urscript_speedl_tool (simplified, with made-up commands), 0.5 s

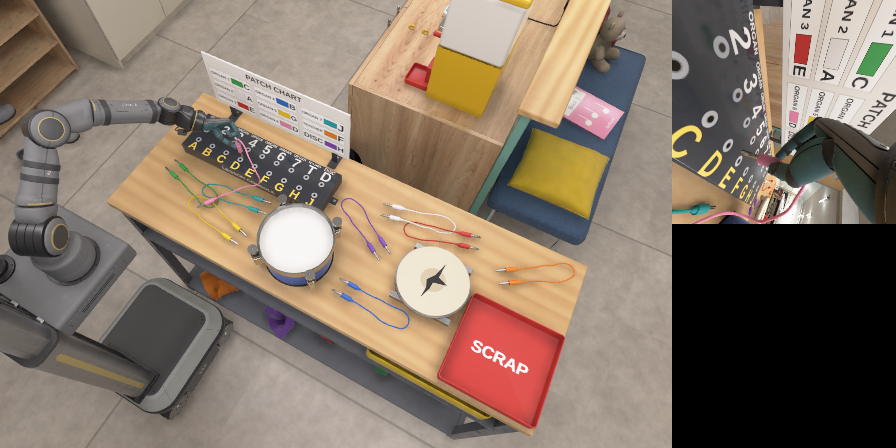R -307 1140 851, 57 60 -56, 70 0 72, 1, tips 14 31 104, 13 49 105, 6 38 53. Base. Camera 1259, 0 89 45, 100 0 0

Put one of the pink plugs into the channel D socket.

speedl(in_tool([0.010, -0.007, 0.001, 0.00, 0.00, 0.00]), a=5)
rq_move(254)
set_thumb([0.000, 0.000, 0.000])
set_index([0.000, 0.000, 0.000])
set_middle([0.000, 0.000, 0.000])
set_base([0.000, 0.000, 0.000])
